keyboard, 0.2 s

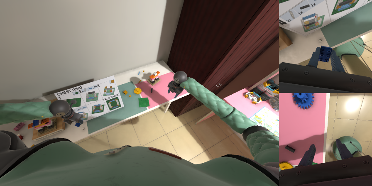R 281 730 490, 0 100 0, 65 0 -76, 60. L -420 702 243, 0 100 0, 96 0 -26, 31. Base. Head 5 55. Camera 847, 0 82 57, 100 0 0

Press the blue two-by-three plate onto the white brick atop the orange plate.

L> d46 r13 w25 q4 x31
